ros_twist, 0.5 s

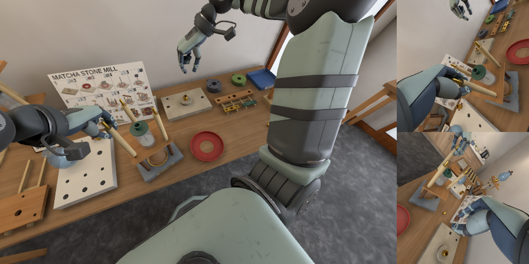R 494 -236 361, 0 0 -100, 28 96 0, 10, tips 13 23 105, 13 55 105, 5 36 62, -8 34 55. L 381 64 347, 3 -3 -100, -83 55 -4, 11, tips 13 -36 104, 18 -61 107, 4 -57 107, -8 -34 55. Base. Head -32 57. Camera 113 -37 630, 46 -28 -84, -52 -85 0

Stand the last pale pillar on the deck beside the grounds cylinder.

right_twist: {linear: {x: 0.000, y: -0.001, z: 0.000}, angular: {x: 0.00, y: 0.00, z: 0.00}}
right_gripper: {position: 0.010}
right_thumb: {thumb_x: 0.000, thumb_y: 0.000, thumb_z: 0.000}
right_index: {index_x: 0.000, index_y: 0.000, index_z: 0.000}
right_middle: {middle_x: 0.000, middle_y: 0.000, middle_z: 0.000}
right_ring: {ring_x: 0.000, ring_y: 0.000, ring_z: 0.000}
left_twist: {linear: {x: 0.002, y: 0.003, z: -0.002}, angular: {x: 0.00, y: 0.00, z: 0.00}}
left_gripper: {position: 0.000}
left_thumb: {thumb_x: 0.000, thumb_y: 0.000, thumb_z: 0.000}
left_index: {index_x: 0.000, index_y: 0.000, index_z: 0.000}
left_middle: {middle_x: 0.000, middle_y: 0.000, middle_z: 0.000}
left_ring: {ring_x: 0.000, ring_y: 0.000, ring_z: 0.000}
cmd_vel: {linear: {x: 0.000, y: 0.000}, angular: {z: 0.000}}
head: {pan: 0.00, tilt: 0.00}
